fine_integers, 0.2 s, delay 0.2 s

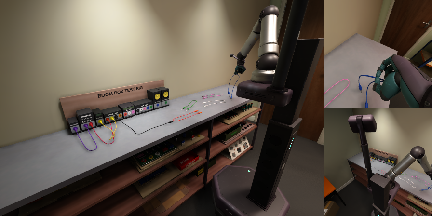R 459 -412 237, 34 1 -94, 2 -100 -1, 0, tips 18 37 107, 20 50 108, 6 45 63, -10 43 56, -22 42 51. Base. Camera -305 1047 515, 75 -54 -38, -59 -80 -3
45883,-41222,23667,-30860,-263,-5418,0,1809,3739,10717,1997,4996,10821,633,4519,6279,-1028,4332,5593,-2185,4169,5081,0,0,0

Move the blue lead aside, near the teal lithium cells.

45786,-48352,15691,-30909,-243,-5459,0,1954,4932,10022,2189,3882,10024,630,4527,6281,-1042,4361,5575,-2141,4167,5083,3,26,1
